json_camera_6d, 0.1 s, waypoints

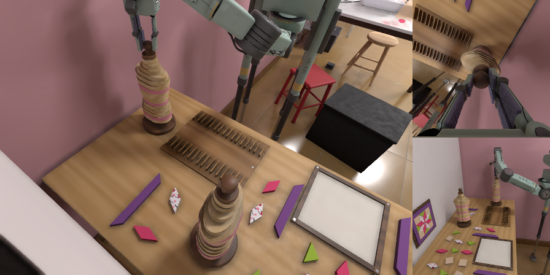R -181 -292 695, -6 65 76, -99 -16 6, 29. Base. Camera 695, 6 -65 -76
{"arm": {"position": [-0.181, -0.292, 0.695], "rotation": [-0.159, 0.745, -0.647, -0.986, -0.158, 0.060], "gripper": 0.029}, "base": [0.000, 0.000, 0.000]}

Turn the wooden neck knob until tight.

{"arm": {"position": [-0.181, -0.292, 0.695], "rotation": [-0.887, 0.318, -0.335, -0.458, -0.693, 0.556], "gripper": 0.018}, "base": [0.000, 0.000, 0.000]}
